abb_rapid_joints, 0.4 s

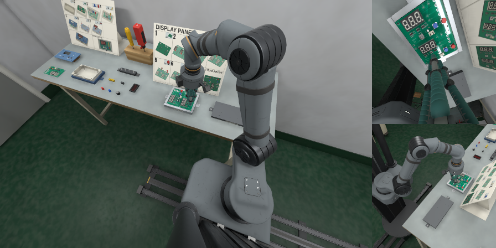R joints -9 -44 23 99 -18 67 -70, 432 315 57, 0 0 -100, 97 25 0, 14. Torso joints 620. Base. Camera 1 190 635, 44 16 -88, 33 -94 0
MoveAbsJ [-8.8,-44.5,23.2,99.2,-18.3,67.2,-69.8], vmax, fine, tool0;
g_MoveTo 14.0;
Set_torso [620.4];
Set_base [0.0,0.0,0.0];

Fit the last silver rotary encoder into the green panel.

MoveAbsJ [-6.8,-53.8,5.1,114.7,-21.5,48.4,-51.1], vmax, fine, tool0;
g_MoveTo 50.0;
